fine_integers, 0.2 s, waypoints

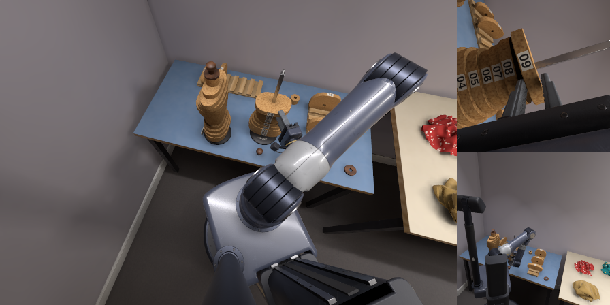R 360 -215 251, 100 -8 1, -1 0 100, 26. Base. Camera -1 132 876, 40 -14 -91, -33 -94 0
35985,-21483,25080,12439,11403,11560,2569,0,0,0

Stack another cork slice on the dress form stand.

32166,-23332,25080,13930,11986,10300,4011,-7,-2,5
